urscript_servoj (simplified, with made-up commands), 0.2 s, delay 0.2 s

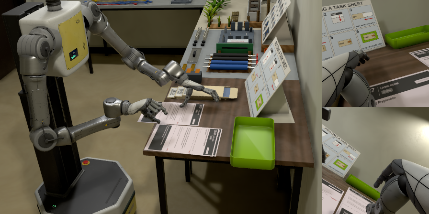R joints -1 18 -47 105 -76 -47 90, 536 -73 75, 79 4 -62, 62 0 79, 26, tips 14 21 134, 16 80 135, 7 47 81, -11 43 71. L joints 19 30 -39 100 7 -49 70, 663 146 14, 21 -40 -89, -98 -14 -17, 104, tips 6 40 114, 25 -143 112, 6 -143 112, -11 -143 108. Torso joints 712. Base. Camera 1047 -1528 1000, -29 82 -49, 95 29 -7
right: servoj([-0.0203, 0.3223, -0.8226, 1.8337, -1.3328, -0.8198, 1.5635])
right: rq_move(192)
right: set_thumb([0.014, 0.021, 0.134])
right: set_index([0.016, 0.080, 0.135])
right: set_middle([0.007, 0.047, 0.081])
right: set_ring([-0.011, 0.043, 0.071])
left: servoj([0.3397, 0.5274, -0.6870, 1.7517, 0.1167, -0.8630, 1.2199])
left: rq_move(0)
left: set_thumb([0.006, 0.040, 0.114])
left: set_index([0.025, -0.143, 0.112])
left: set_middle([0.006, -0.143, 0.112])
left: set_ring([-0.011, -0.143, 0.108])
set_torso([0.712])
set_base([0.000, 0.000, 0.0000])

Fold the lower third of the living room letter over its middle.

right: servoj([-0.1398, 0.2693, -0.9996, 1.7690, -1.7652, -1.0090, 1.7738])
right: set_thumb([0.014, 0.022, 0.134])
right: set_middle([0.007, 0.047, 0.080])
right: set_ring([-0.011, 0.043, 0.072])
left: servoj([0.3282, 0.5169, -0.6837, 1.7386, 0.0853, -0.8386, 1.2226])
left: set_thumb([0.006, 0.039, 0.115])
left: set_ring([-0.012, -0.143, 0.109])
